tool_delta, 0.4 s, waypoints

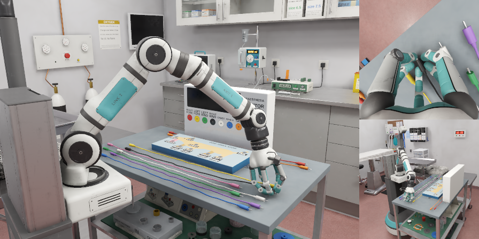R 306 518 989, 24 95 -21, -72 32 62, 24, tips 0 -20 146, 19 -6 146, 12 16 146, -12 16 146, -19 -6 146. Base. Camera 537, -1 26 97, 100 2 0

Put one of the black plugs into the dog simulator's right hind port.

R498504491549500500499t500499500i500500500m499500500r501500500l500500500 B500500500
